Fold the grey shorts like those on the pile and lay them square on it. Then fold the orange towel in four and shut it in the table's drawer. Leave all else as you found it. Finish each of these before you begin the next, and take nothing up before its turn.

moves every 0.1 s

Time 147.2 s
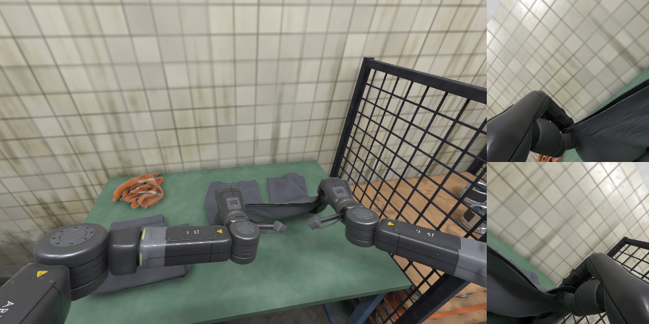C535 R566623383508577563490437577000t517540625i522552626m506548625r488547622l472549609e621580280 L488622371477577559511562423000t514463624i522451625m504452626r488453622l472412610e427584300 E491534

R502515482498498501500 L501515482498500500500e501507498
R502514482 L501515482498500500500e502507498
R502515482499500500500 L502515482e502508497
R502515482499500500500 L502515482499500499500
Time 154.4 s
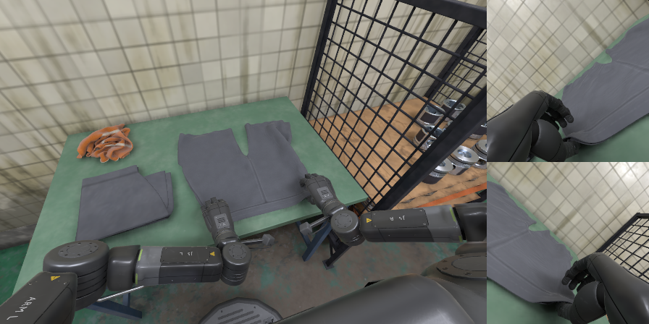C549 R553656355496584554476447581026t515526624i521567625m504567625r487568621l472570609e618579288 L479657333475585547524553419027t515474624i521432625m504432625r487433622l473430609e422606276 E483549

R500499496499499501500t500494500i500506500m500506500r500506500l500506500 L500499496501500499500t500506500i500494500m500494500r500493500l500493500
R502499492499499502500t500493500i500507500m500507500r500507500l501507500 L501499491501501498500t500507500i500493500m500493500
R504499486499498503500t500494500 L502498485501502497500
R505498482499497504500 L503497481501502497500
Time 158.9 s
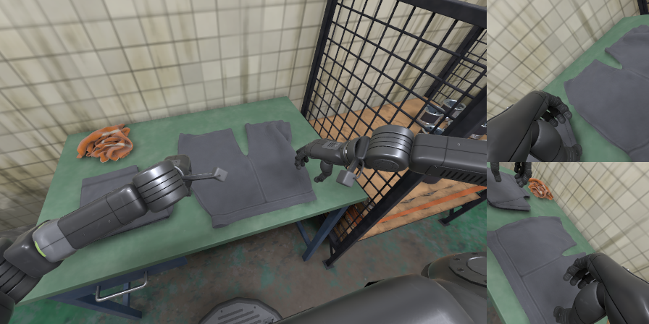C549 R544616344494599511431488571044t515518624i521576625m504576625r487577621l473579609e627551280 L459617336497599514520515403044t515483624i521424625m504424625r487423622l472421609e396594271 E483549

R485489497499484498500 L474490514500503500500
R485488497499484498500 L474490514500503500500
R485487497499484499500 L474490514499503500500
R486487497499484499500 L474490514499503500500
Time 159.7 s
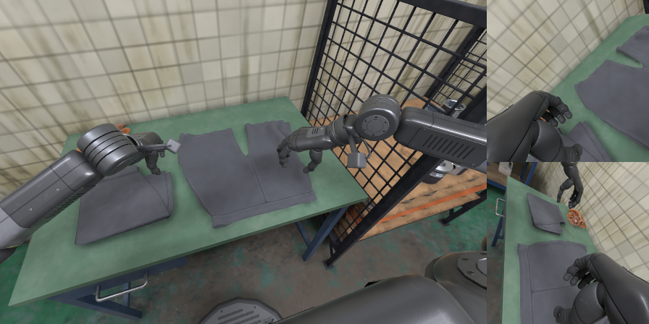C549 R533607342494600506407492535044t515518624i521576625m504576625r487577621l473579609e623560289 L439610348498599512512512401044t515483624i521424625m504424625r487423622l472421609e386585266 E483549

R485487496499484498500e488509519 L473489514499503500500
R485487497499484498500 L474490514499503500500
R485488497499485498500 L474490514500503500500
R485488497499485498500 L474490513500503500500
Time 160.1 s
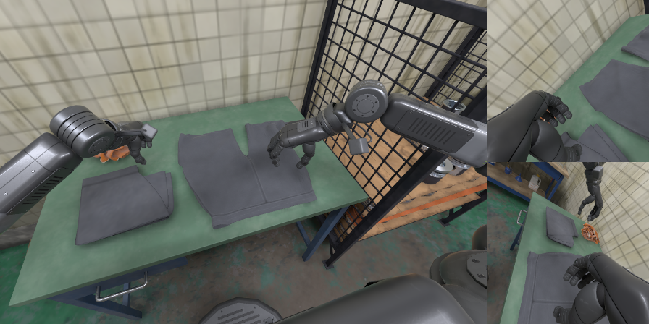C549 R528603341495600504401494516044t515518624i521576625m504576625r487577621l473579609e618564297 L430606353499599511508511401044t515483624i521424625m504424625r487423622l472421609e383581265 E483549

R485488496500484498500 L473489513500503500500
R486488496500484499500 L473489513499503500500
R486487496499484499500 L474489513499503500500e496487502
R485488496499485498500 L474490513499503500500
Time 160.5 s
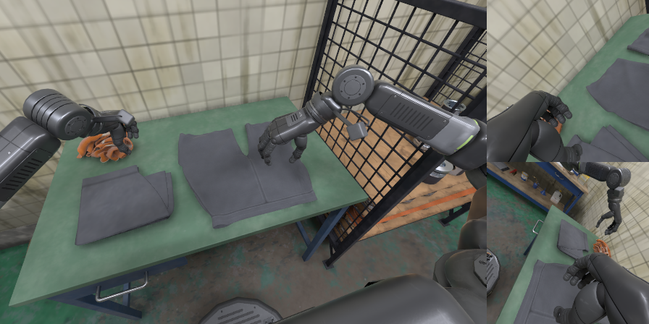C549 R522598339497600502401497490044t515518624i521576625m504576625r487577621l473579609e611568305 L418602360499600509503509400044t515483624i521424625m504424625r487423622l472421609e381577265 E483549

R485488496499485498500 L474489514500503500500
R485488496499485498500 L474490514500503500500
R486488496499485498500 L476490513500502500500
R489491496500488499500 L481491510500502500500
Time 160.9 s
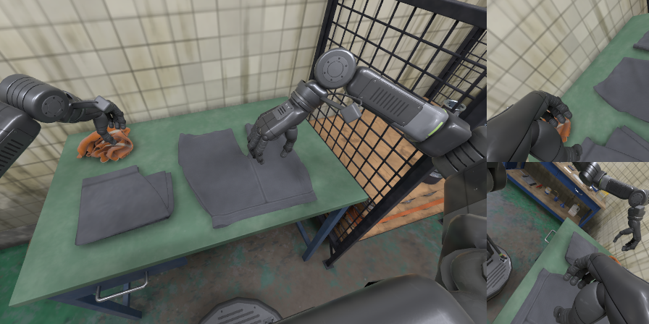C549 R516593338499600500405499469044t515518624i521576625m504576625r487577621l473579609e602569313 L408598366500600508499508400044t515483624i521424625m504424625r487423622l472421609e381573266 E483549

R492493497500491499500 L487493506
L493496502500501500500
hold
R501499499
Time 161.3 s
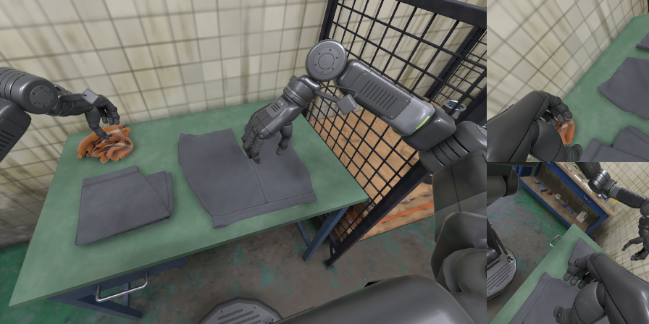C549 R514592338500600500408500462044t515518624i521576625m504576625r487577621l473579609e598569316 L404597368500600508497508400044t515483624i521424625m504424625r487423622l472421609e381572267 E483549

hold
hold
hold
hold
L501499498
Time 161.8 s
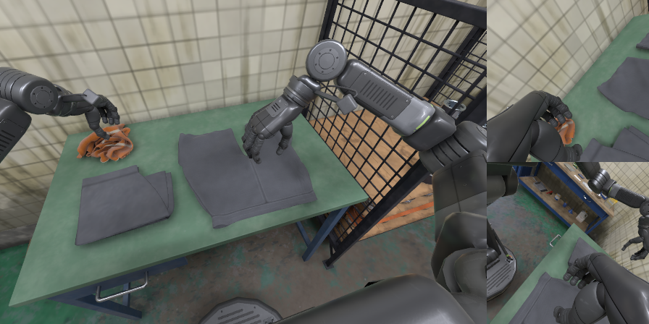C549 R514592338500600500407500462044t515518624i521576625m504576625r487577621l473579609e598569316 L404597368500600508497508400044t515483624i521424625m504424625r487423622l472421609e381572267 E483549

hold
hold
hold
R500501499 L500501499
R500506499e497512501 L500506499e503512502
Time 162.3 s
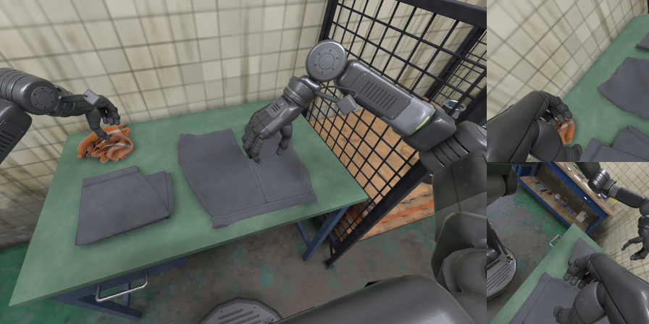C549 R514592338500600500407500462044t515518624i521576625m504576625r487577621l473579609e598569316 L404597368500600508497508400044t515483624i521424625m504424625r487423622l472421609e381572267 E483549

R500513499e495524501 L500513499e505524503
R500521499e494533501 L500521499e506533504
R500525499e495534501 L500525499500500500500e506534503
R500526499e496533501 L500527499e505533502
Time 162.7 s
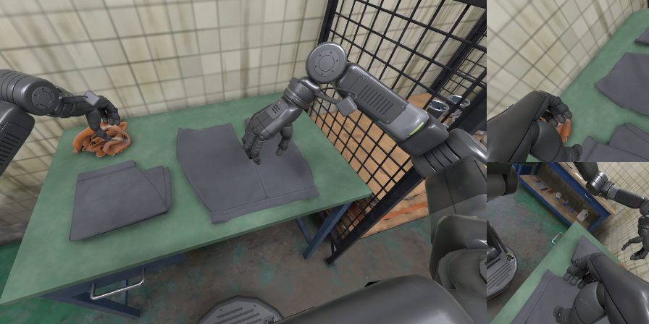C549 R514593337500600500407500462044t515518624i521576625m504576625r487577621l473579609e597573315 L404599367500600508497508400044t515483624i521424625m504424625r487423622l472421609e383575267 E483549

R500523499e497529501 L500524499e503530502
R499520499e497527502 L500521499e502527503
R499521499e497527502 L500521499e502528503
R500521499e497527502 L501520499e502527504
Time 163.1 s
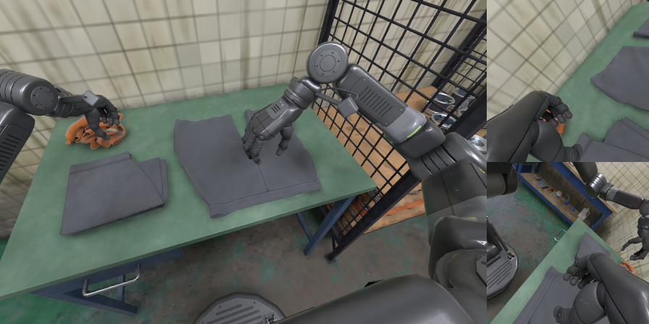C550 R514593336500600500407500462044t515518624i521576625m504576625r487577621l473579609e596575314 L405599366500600508497508400044t515483624i521424625m504424625r487423622l472421609e385578266 E483549

R500520499e498526502 L501519500e502527504
R500520499e498526503 L500520499e501527503
R500519499e497527503 L500520499e501528503
R500520499e497528503 L500520499e501528504
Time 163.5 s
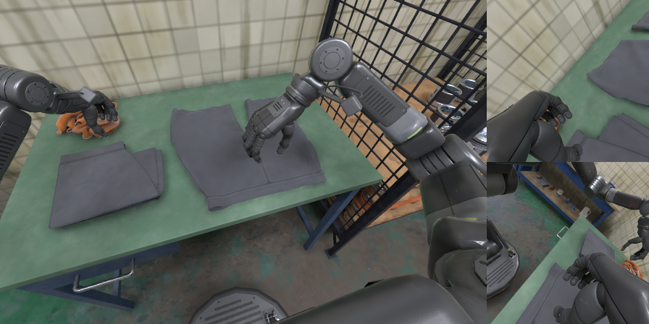C551 R515593333500600500407500462044t515518624i521576625m504576625r487577621l473579609e597577312 L406598363500600508497508400044t515483624i521424625m504424625r487423622l472421609e386580265 E483549

R500518499e497526504 L500517499e501527505
R500513498e497525506 L500513498e501526506
R500505498e496517505 Le502518505
hold
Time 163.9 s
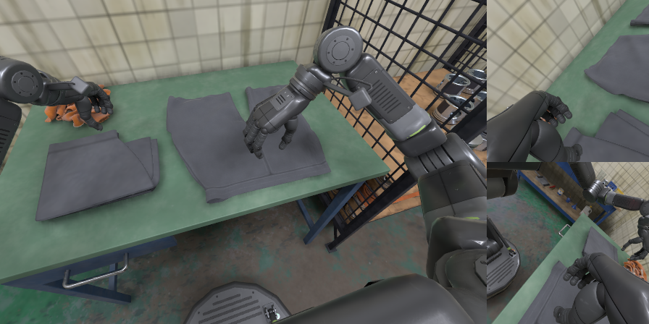C553 R516589330500600500407500462044t515518624i521576625m504576625r487577621l473579609e596579311 L407595360500600508497508400044t515483624i521424625m504424625r487423622l472421609e387582264 E483549

L500496499
hold
hold
hold
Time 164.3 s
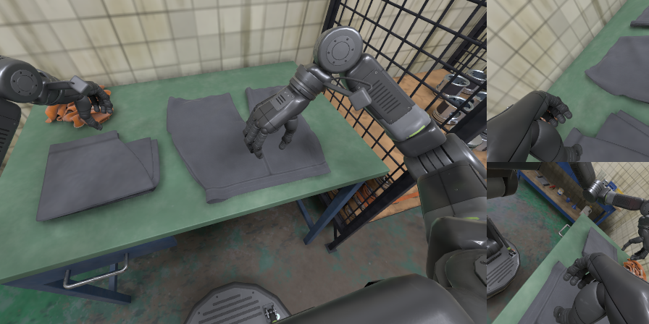C553 R516590330500600500407500462044t515518624i521576625m504576625r487577621l473579609e596579311 L406595360500600508497508400044t515483624i521424625m504424625r487423622l472421609e387582264 E483549

B500500499
B503499492
B507497481
B512495468
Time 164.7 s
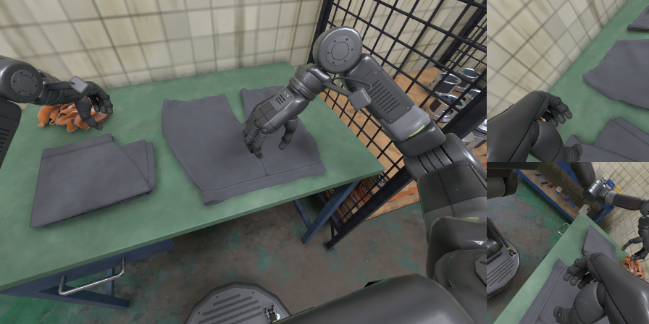C552 R516589331500600500407500462044t515518624i521576625m504576625r487577621l473579609e595579313 L406595361500600508497508400044t515483624i521424625m504424625r487423622l472421609e387582263 E483549

B516493457
B519491447
B522489438
B525488430
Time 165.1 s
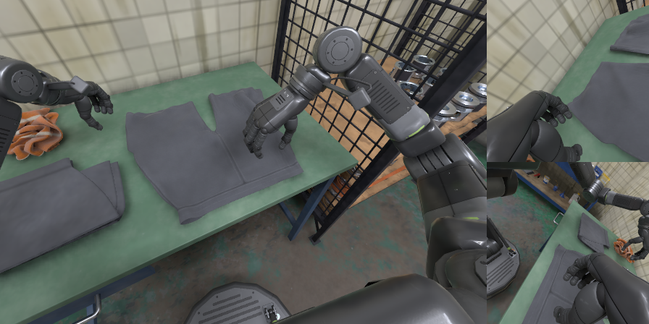C552 R516590330500600500407500462044t515518624i521576625m504576625r487577621l473579609e594579312 L407595361500600508497508400044t515483624i521424625m504424625r487423622l472421609e387582260 E483549

B527487425
B528486421
B529485420
B529485419
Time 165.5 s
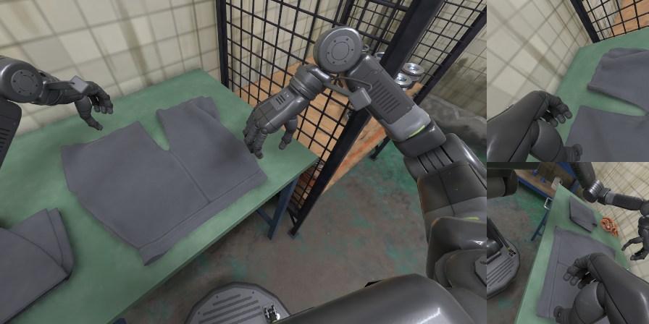C553 R516590330500600500407500462044t515518624i521576625m504576625r487577621l473579609e594579312 L407595360500600508497508400044t515483624i521424625m504424625r487423622l472421609e386582259 E483549

B528486421
B526487425
B525488430
B522490439
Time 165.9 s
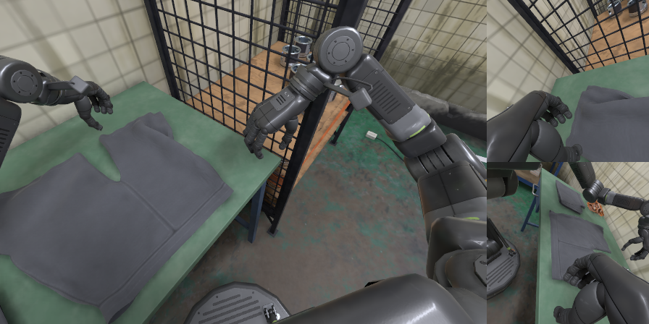C553 R516590330500600500407500462044t515518624i521576625m504576625r487577621l473579609e596579311 L407595360500600508497508400044t515483624i521424625m504424625r487423622l472421609e387582264 E483549

B519491447
B515493457
B511495469
B507497480
